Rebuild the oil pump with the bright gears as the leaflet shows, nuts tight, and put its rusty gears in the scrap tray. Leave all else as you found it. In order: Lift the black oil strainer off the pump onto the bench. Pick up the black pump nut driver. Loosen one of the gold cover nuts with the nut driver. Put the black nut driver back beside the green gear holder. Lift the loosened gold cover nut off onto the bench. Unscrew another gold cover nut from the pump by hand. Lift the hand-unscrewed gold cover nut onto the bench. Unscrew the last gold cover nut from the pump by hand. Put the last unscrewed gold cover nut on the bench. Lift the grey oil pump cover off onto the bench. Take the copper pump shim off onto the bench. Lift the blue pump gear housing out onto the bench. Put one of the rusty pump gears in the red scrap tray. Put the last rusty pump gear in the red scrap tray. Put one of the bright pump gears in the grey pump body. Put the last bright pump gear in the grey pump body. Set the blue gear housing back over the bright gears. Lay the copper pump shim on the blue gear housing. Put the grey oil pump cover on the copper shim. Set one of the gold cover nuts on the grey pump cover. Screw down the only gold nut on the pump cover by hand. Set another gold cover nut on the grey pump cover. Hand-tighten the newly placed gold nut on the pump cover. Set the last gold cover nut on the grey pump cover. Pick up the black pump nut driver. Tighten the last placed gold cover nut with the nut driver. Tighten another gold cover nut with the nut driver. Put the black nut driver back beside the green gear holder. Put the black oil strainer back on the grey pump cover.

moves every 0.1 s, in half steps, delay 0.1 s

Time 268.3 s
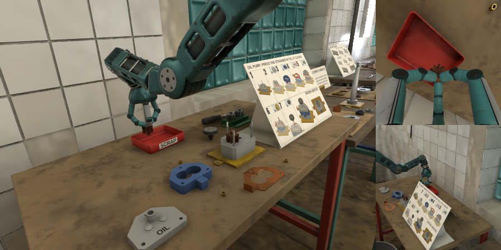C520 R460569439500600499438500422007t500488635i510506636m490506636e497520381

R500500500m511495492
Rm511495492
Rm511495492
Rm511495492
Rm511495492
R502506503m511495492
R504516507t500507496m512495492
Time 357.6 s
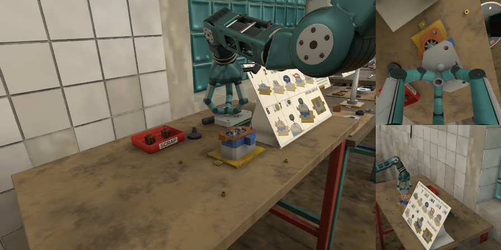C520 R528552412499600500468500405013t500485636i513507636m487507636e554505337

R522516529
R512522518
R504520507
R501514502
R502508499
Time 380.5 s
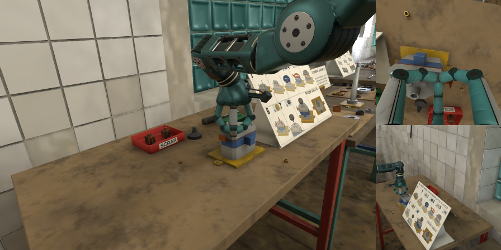C520 R529566401500600501401500488005t500489635i509505635m491505635e546496346

R500496500500570500500t500501499i498499499m502499499
R500496500500518500500t500499500i501500500m499500500
R500498500498454501500t500499500i501501500m499501500
R500500500500406500500t500498500i501501500m498501500
R499500498500382500500t500498499i502501499m498501499
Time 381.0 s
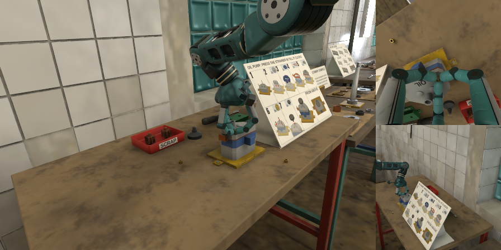C520 R529566402500600500400500508008t500487636i511506636m489506636e545495346

R501500497500378500500t500498499m498501499
R502500499500378500500
R502502499501378502500t500499500
R502502499501378502500t500499501i501501501m499501501
R502500499503378501500i502501501
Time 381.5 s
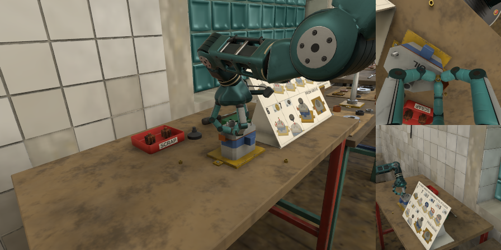C520 R529566401500600499446499416013t500484635i513507635m487507635e555509330

R502500499503382501500t500499501m498501501
R500500500501390502500t500502501i498499501m501499501
R501500502501428502500t500505501i496498501m503498501
R501502502501476502500
R500502500498538501500t500501499i499499499m501500499
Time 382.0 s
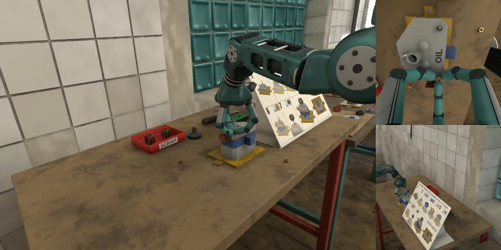C520 R529565401500600500526500404010t500487637i512507637m488507636e562513325

R499502498497588499500t500503498i495497497m504498497
R499500498500614500500t500506496i492495494m508496495
R500500500502620499500t500508495i490494493m509494494
R498498501502622499500
R498498501499624498500t500506496i492495494
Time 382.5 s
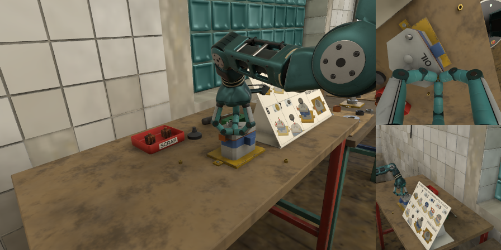C520 R529566401499600500448500414005t500489636i509505635m490506635e554508331

R498498501499624498500i493496495m507496495
R500498500499622498500t500505496
R500498500499622498500i494496495m506496495
R500498500497618499500t500504497i495497496m505497496
R500498500497580499500t500502499i498499499m502499499
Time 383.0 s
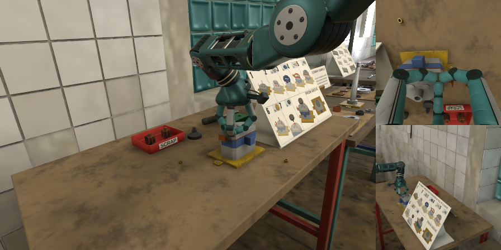C520 R529566401500600501400500505005t500489635i509505636m490506635e545493348

R500498500499530498500t500499500i501500500m499500500
R500498500500466500500m499501500
R499498498499414503500t500498500i501501500m498501500
R501500497498384501500t500498500i502501500m498501500
R502500499500378500500t500497499i502501499m497502500
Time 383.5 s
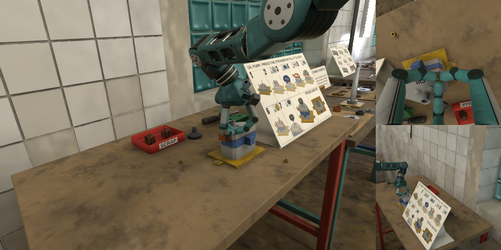C520 R529565401499600500400499491010t500486636i511506636m489506635e547498343

R502500499502378499500m498501500
R502502499502378499500t500499500i501501500
R499502498500378500500
R502500499500378500500t500500501i502501501m499500501
R502500499501380502500
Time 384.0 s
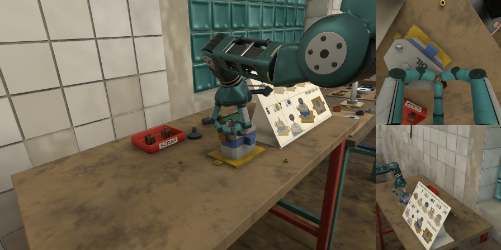C520 R529566401500600499461499408014t500484636i513507636m487508635e557511328

R502502499501386502500t500501501i499500501m500500501
R501500502501420502500t500505500i496498500m504498500
R501500502501462502500t500505500m504498500
Rt500501499i499499499m501500499
Rt500502498i496498497m503498497
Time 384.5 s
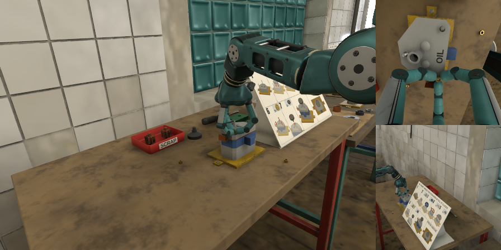C520 R529565401500600500528500404008t500488637i511506636m489506636e562513325

Rt500505496i493496495m507496495
R500500500t500507496i491495494m509495494
R500500500500504500500t500505497i493496495m507496496
R500500500500538500500t500503498i494497496m505497497
R500500500498580501500
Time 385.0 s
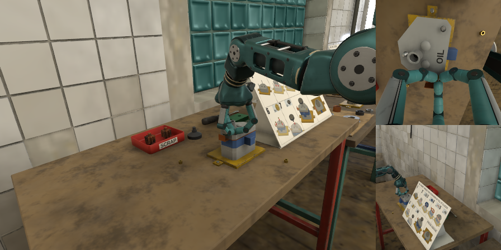C520 R529566401500600500525500403006t500489635i510506635m490506635e562513325

R500500500500608500500
R500500500499620498500t500505497i493496496m506496496
R498500501499622498500i493496495m507496495
R498500501500622500500t500506496i492495494m508495494
R498500501502622499500
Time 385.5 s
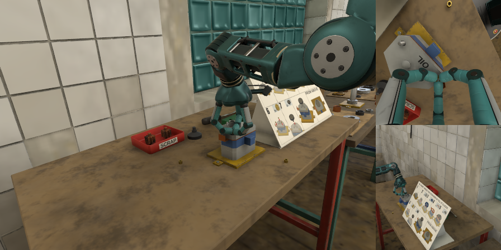C520 R529566401499600499434499425005t500489635i509505635m490506635e552506334

R498500501501622497500
R498500501499622498500
R500500500500620500500t500505497i493496495m507496495
R500498500500588500500t500502499i497498498m503498498
R500498500498542501500t500499500i500500501m500500501
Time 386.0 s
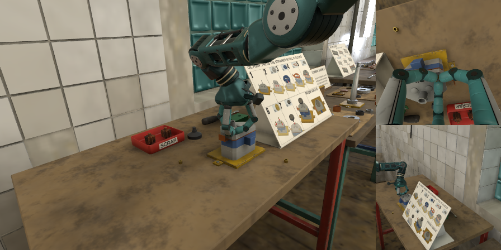C520 R529566401500600501402500520005t500489635i509505635m490506635e544491350

R500500500498478501500i501501500m499501500
R500500500500422500500t500498500i501501500m498501500
R499502498500388500500t500498499i502501499m498501499
R499500498500378500500t500497499m498501499
R500500500500378500500m498501500
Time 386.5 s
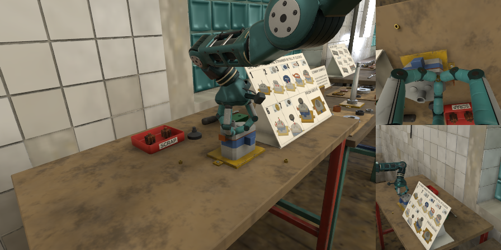C520 R529566401500600499403500475011t500486635i512507636m488507635e548501340

R502500499500378500500t500499500
R502500499501378502500i502501501
R502500499501378502500t500499501m499501501
R502500499501380502500
R502500499501384502500t500500501m499501501
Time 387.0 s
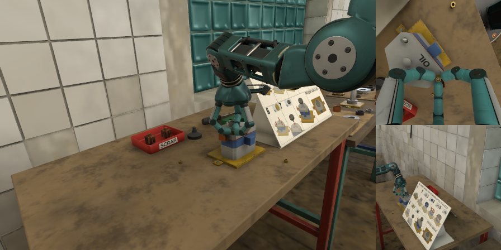C520 R529565401500600499477499403015t500484635i514508636m487508635e559511327

R501500502501412502500t500504501i496498500m503498501
R501500504501454502500
R501502502501514502500t500505500i496498500m504498500
R499502498500570500500t500501499i498499499m502499499
R498502497500606500500t500503497i495497496m505497496
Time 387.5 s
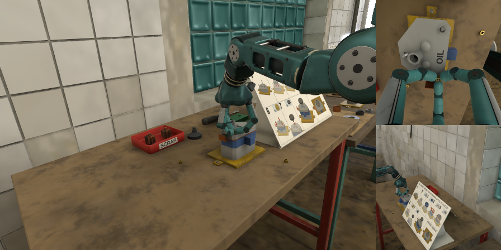C520 R529566401500600500515500401008t500488636i511506636m489506637e561512325

R499500498500620500500t500506495i492495493m508495493
R498500501500622500500t500507495i491495493m509495493
R498498501499624498500t500507496i492495494m508495494
R498498501499622498500m508495495
R498498501499622498500
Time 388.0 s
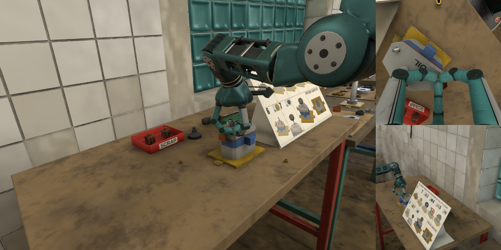C520 R529566401499600500422499437005t500489635i509505635m490506635e550504336

R500498500499622498500
R500498500499622498500
R500498500499596498500t500503498i496497497m504498497
R500498500497552499500t500500499i499500500m501500500
R500498500497492499500t500499500i501500500m499500500
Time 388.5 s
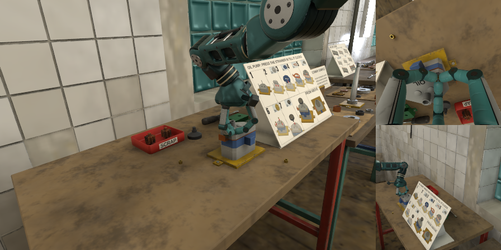C520 R529566401500600501404500527006t500488636i510505635m490505635e544490351

R500498500498432501500t500498500i501501500m499501500
R499500498500394500500i502501499m498501499
R501500497500380500500t500498499i502501499m497502499
R501500497500378500500t500498499m498501500
R502500499500378500500
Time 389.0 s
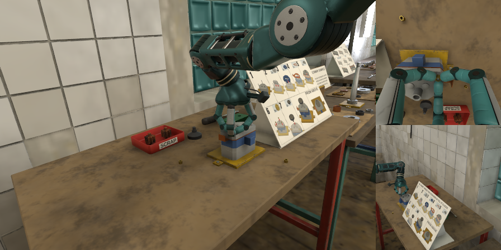C520 R529566401499600500409499458012t500485635i512507635m488507635e550503337

R502502499500378500500t500499501i501501501m499501501
R502502499502378499500
R502502499501378502500i501501501m498501501
R502500499501380502500
R501500502501404502500t500504501i496498501m504498501
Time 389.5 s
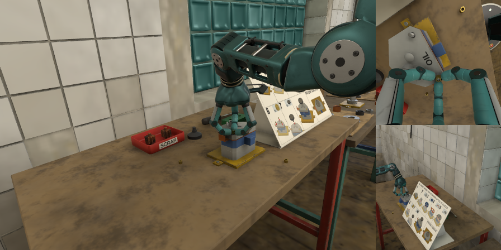C520 R529566401500600499493499400015t500485636i514508636m486508636e560512326

R499500503501446502500
R500502500498502501500t500504500
R500502500498560501500t500502499i497498498m503498498
R499502498500600500500t500504497i495497495m505497495
R499500498502618499500t500505496i493496494m507496494
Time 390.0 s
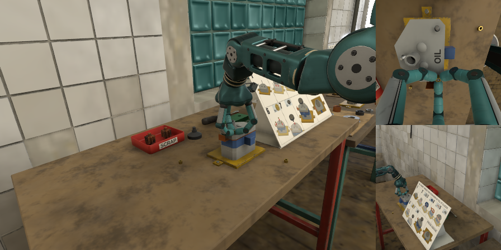C520 R529566401500600499500499400007t500488636i510506637m490506637e559512326

R500500500500622500500
R500500500499624498500t500506496i493496495m507496495
R500498500499622498500
R498498501499622498500i492496495
R498498501499622498500
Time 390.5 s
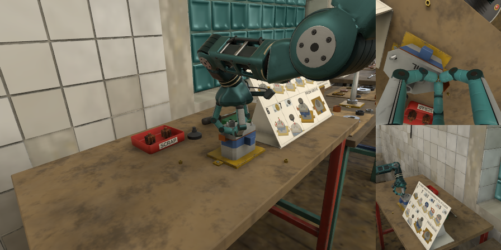C520 R529566401499600500413499451005t500489635i510506635m490506635e549502339

R498498501499622498500
R500498500499604498500t500503498i495497497m504497497
R500498500499562498500t500501500i499500500m501499500
R500498500500506500500t500499500i501500500m499500500
R500498500499442503500t500498500i501501500m499501500
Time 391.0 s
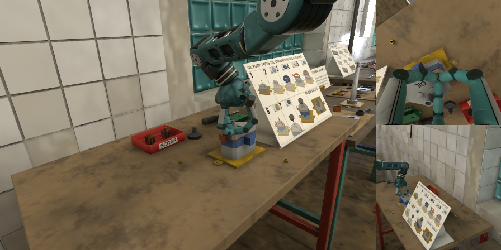C520 R529566401501600500404501529006t500488636i510506636m490506636e544490351

R499500498499400503500t500498499i502501499m498501499
R499500498500380500500t500498499i502501499m497502499
R499500498502378499500t500498499i502501499
R502500499502378499500t500498500m498501500
R502502499500378500500i501501500
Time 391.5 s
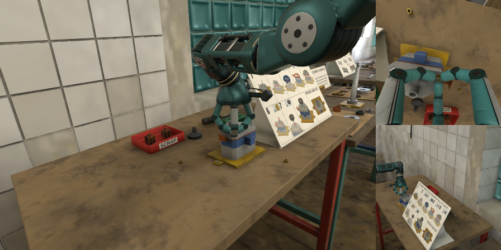C520 R529566401500600500418500443013t500485635i513507635m487507635e551506334

R502502499500378500500i501501501m499500501
R502500499500380500500
R502500499501382502500t500499501
R500500500501396502500t500503501i497498501m502499501
R501502502501436502500t500504501m504498501
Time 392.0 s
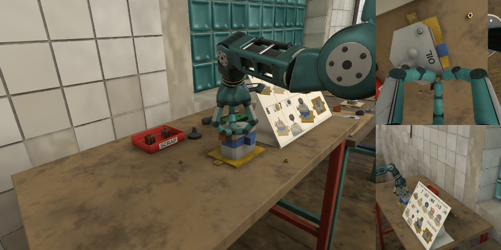C520 R529566401500600500509500400016t500484636i514508636m486508636e561513325

Rt500505500i496498500
R500500500500496500500t500501499i498499499m502499499
Rt500504497i494497496m505497496
Rt500506496i491495493m509495493
R500500500i492495494m507496495
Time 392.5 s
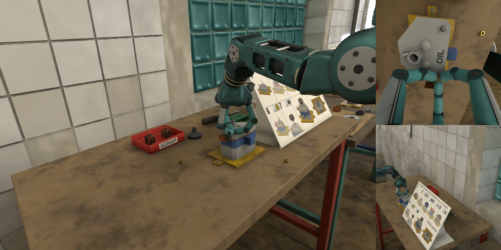C520 R529566401501600500528500404007t500488636i510506636m490506636e562513325

R500500500500514500500t500504498i494497496m505497497
R500500500500554500500t500503498
R499500498500594500500i495497496m504497497
R499500498500614500500
R500500500500620500500t500504497m505497496
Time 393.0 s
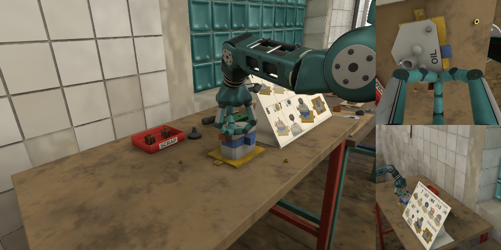C520 R529566401500600500484500401006t500489636i510506636m490506636e558511327

R500500500500622500500i494496496
R500500500499624498500t500505497i493496495m506496496
R498500501499624498500
R498498501499622498500m506496495
R498498501500622500500
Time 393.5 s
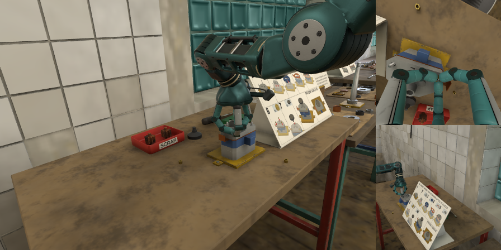C520 R529566401499600500405499468005t500489635i509505636m490506636e547499342

R500498500499610498500t500503498i495497497m504497497
R500498500499570498500t500501499i498499499m501499499
R500498500500518500500t500499500i501500500m499500500
R500500500501454502500t500498500i501501500m499501500
R499500498500406500500t500498500i502501500m498501500
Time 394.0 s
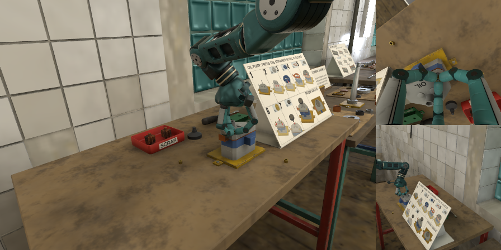C520 R529566402500600500403500525008t500488636i511506636m490506636e545492349

R499500498500382500500t500498500m498501500
R500500500500378500500t500498500i502501500m497502500
R500500500500376500500t500498499m498501500
R502500499502378499500t500499499
R502502499501378502500t500499500i501501500
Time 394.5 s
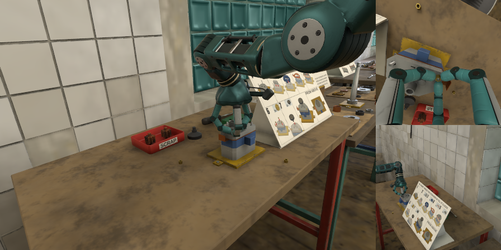C520 R529566401500600499429499430014t500484635i513507636m487508636e553507332

R502502499501380502500
R502500499501382502500t500499501i501501500
R500500500501390502500t500502501i498499500m502499501
R499500503501426502500t500504501i496498500m504498501
R501502502501476502500
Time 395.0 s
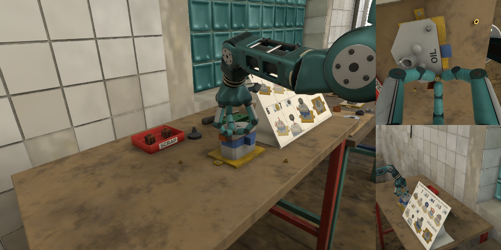C520 R529566401500600500521500402014t500485636i513507636m487507636e562513325

R500502500500540500500t500501499i499499499m501499499
R499502498500588500500t500502498i496498497m504498497
R500500500500614500500t500505496i493496494m507496494
R500500500500620500500t500507495i491495493m509495493
R498500501499622498500i492496495
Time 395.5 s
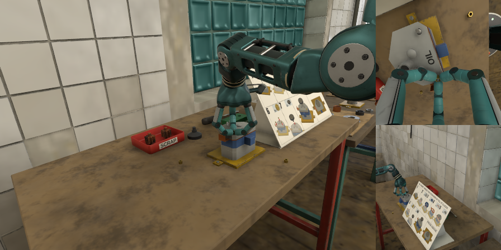C520 R529566401499600500467499406006t500488635i509505635m490506635e556510329

R498498501499622498500i492495495
R500498500500622500500t500506497
R500498500502622499500
R500498500499622498500
R500498500499616498500t500505497i494496495m507496495
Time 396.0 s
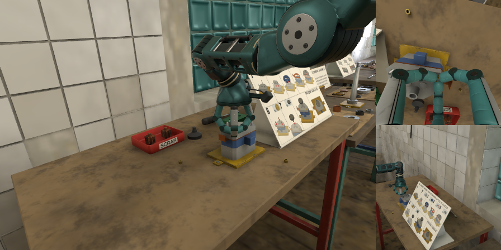C520 R529566401499600501401500484006t500488635i509505635m490506635e546497345

R500498500499580498500t500502498i497498498m503498498
R500498500500530500500t500499500i500500499m500500499
R500498500498464501500i501501500m499501500
R500500500500412500500t500498500i502501500m498501500
R502500499500384500500t500498500i502501500m498501500
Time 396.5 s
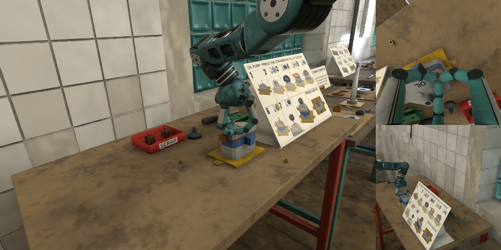C520 R529566402500600500401500512008t500487636i511506636m490506635e545494347

R502500499500378500500t500498500m498501500
R502500499500378500500
R500502500500378500500
R502500499501378502500i501501500m499501500
R502500499501378502500t500499500i502501500
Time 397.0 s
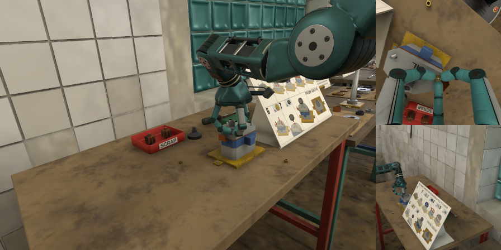C520 R529566401500600499442499419013t500485636i512507636m487507635e555509330

R502500499501380502500
R500500500501386502500t500501501i499500501m500500501
R499502503501420502500t500504501i497498501m503498501
R499502503501464502500
R500502500501524502500t500501500i499500500m501500500
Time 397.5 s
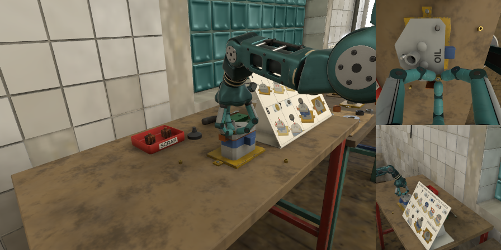C520 R529566401501600500526500403011t500487636i512507637m488507636e562513325

R501500497500576500500t500502498i496498497m504498497
R499502498500608500500t500505496i493496494m507496494
R500502500500618500500t500508495i490494493m510494493
R498500501500620500500i492495494m508495494
R500498500499622498500m508495495
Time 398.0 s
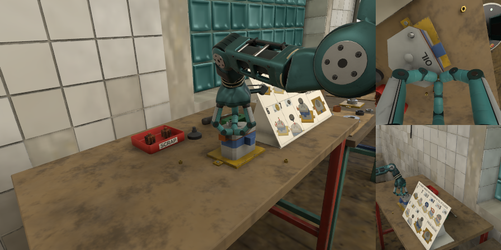C520 R529566401499600500454500411006t500489635i510506635m490506635e555509331

R500498500499624498500
R500500500499622498500
R500500500500622500500
R500500500500622500500t500506496i492495495m507496495
R500498500499592498500t500503498i496498498m504498498
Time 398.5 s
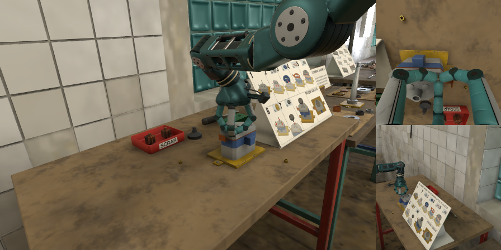C520 R529566401499600500400499499006t500489635i510506635m490506635e545494348

R500498500499548498500t500499500i499500500m501500500
R500500500500484500500i501501500m499500500
R500500500501426502500t500498500i502501500m498501500
R499500498500390500500t500498499i502501499
R499500498500378500500t500497500i502501500m497501500
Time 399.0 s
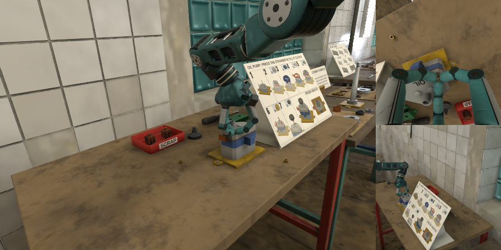C520 R529566401499600500400499498009t500487636i511507636m489506636e546497344

R500500500500376500500
R503500501502376499500
R502500499503378501500m499501500
R502500499501378502500i501501500
R502500499501380502500t500499501i501501501m499501501
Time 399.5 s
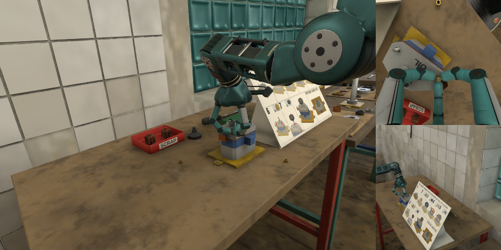C520 R529566401500600499455499411014t500484636i513507636m487508636e556510329

R501500502501382502500
R499500503503408501500t500504501i497498501m504498501
R501500504501450502500i496498500
R500502500501484502500t500503500i498499500m502499500
Rt500502498i496498497m503498497
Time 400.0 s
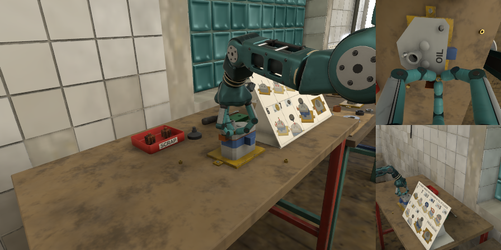C520 R529566402500600500527500404009t500488637i511507637m489506637e562513325

R499502498500500500500t500504497i493496495m507496495
R500500500t500507495i490494492m510494492
Rt500504497i494497496m506497496
R500498500500522500500t500507495i490494492m509495493
R500500500500564500500t500511492i484491487m515491487
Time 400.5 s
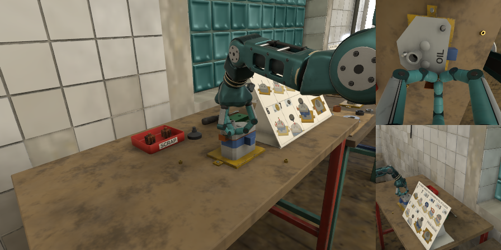C520 R529566401500600500527500404006t500489635i510506635m491505635e562513325

R500500500500600500500t500512491i483490485m516491486
R500500500500616500500t500513490i482490484m517490484
R500500500500622500500t500514489i480489482m519489482
R500500500500622500500t500515488i479488480m521488480
R500498500500622500500
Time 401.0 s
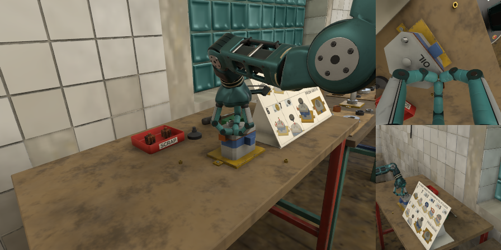C520 R529566401499600500441499420005t500489635i510506635m491505635e553507333

R500500500499622498500i479488479
R500500500499622498500
R500500500500622500500
R500498500499606498500
R500498500499562498500
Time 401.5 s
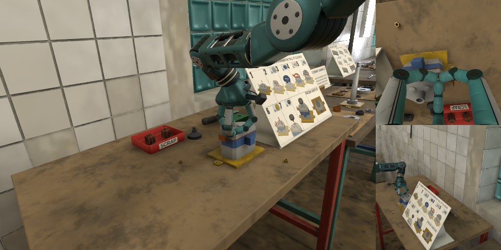C520 R529566401499600500401499513006t500489636i510506636m490506636e544491350

hold
hold
Rt500514488i481489482m519489482
Rt500506495i491495493m509495493
Rt500499500i499500500m501500500
